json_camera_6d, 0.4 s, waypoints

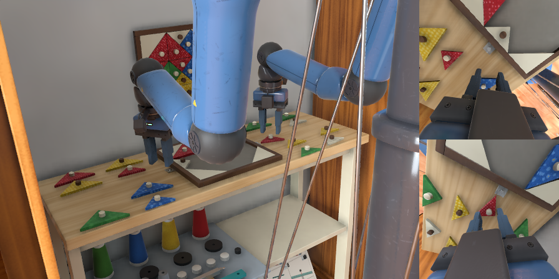R 186 -33 1280, 6 93 37, -93 -8 36, 36. L -123 50 1063, 9 90 43, 91 10 -40, 36. Base. Camera 490, -6 -93 -37
{"right": {"position": [0.186, -0.033, 1.280], "rotation": [-0.364, 0.361, -0.859, -0.930, -0.084, 0.358], "gripper": 0.036}, "left": {"position": [-0.123, 0.050, 1.063], "rotation": [0.403, -0.423, 0.812, 0.911, 0.102, -0.399], "gripper": 0.036}, "base": [0.000, 0.000, 0.000]}

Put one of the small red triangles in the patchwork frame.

{"right": {"position": [0.187, -0.023, 1.284], "rotation": [-0.359, 0.360, -0.861, -0.932, -0.082, 0.354], "gripper": 0.026}, "left": {"position": [-0.124, 0.050, 1.064], "rotation": [0.403, -0.423, 0.812, 0.911, 0.102, -0.399], "gripper": 0.036}, "base": [0.000, 0.000, 0.000]}
